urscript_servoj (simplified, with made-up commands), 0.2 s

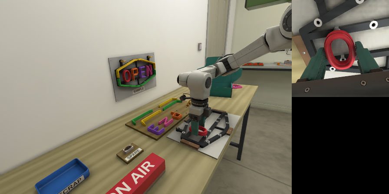R joints 46 65 -107 124 -121 91 82, 603 117 31, 0 0 -100, -1 -100 0, 58. Torso joints 511. Base. Camera 391 653 396, 66 -67 -33, -73 -68 -9
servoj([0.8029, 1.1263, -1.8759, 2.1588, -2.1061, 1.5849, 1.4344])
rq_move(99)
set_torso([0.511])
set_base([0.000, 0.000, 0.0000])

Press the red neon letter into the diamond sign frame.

servoj([0.8043, 1.1230, -1.8826, 2.1531, -2.1122, 1.5790, 1.4314])
rq_move(126)
set_base([0.000, 0.000, -0.0001])
